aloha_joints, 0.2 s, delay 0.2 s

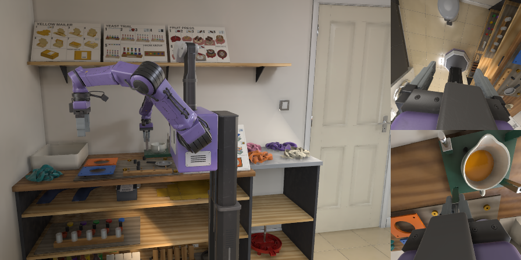R joints 147 49 -63 65 32 -70 31, 236 -780 978, -1 0 -100, -100 0 1, 18. L joints 145 19 51 84 -5 -104 77, 499 97 1208, 0 0 -100, 0 -100 0, 94. Torso joints 779. Base. Camera 273 1319 1417, -18 -97 -17, -98 18 0
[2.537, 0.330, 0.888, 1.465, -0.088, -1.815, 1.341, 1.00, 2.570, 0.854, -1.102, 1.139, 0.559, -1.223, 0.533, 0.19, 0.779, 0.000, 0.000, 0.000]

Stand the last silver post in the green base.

[2.537, 0.331, 0.887, 1.466, -0.088, -1.815, 1.340, 1.00, 2.570, 0.847, -1.102, 1.172, 0.554, -1.192, 0.518, 0.00, 0.779, 0.000, 0.000, -0.001]
